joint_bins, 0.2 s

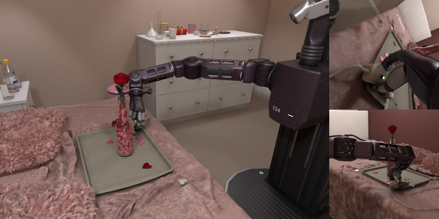R joints 92 48 -110 40 148 -74 -111, 586 -342 32, 26 4 -97, 6 100 5, 49, tips 12 9 105, 20 70 106, 6 72 105, -9 36 47, -19 36 43. Torso joints 335. Camera 861 524 514, -39 -82 -42, -91 42 1

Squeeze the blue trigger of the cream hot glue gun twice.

128 128 128 128 128 128 128 117 128 118 129 129 133 128 127 133 129 128 128 128 128 128 128 128
